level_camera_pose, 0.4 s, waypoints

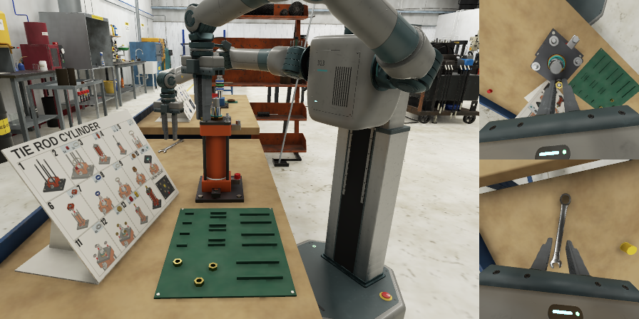R -318 386 1418, 0 100 0, 96 0 -30, 34. L -103 181 908, 0 100 0, 76 0 -66, 16. Base. Camera 430, 0 33 94, 100 -1 0
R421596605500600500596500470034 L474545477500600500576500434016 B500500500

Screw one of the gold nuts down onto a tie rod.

R421596604500600500596500471034 L474545477500600500473500404000
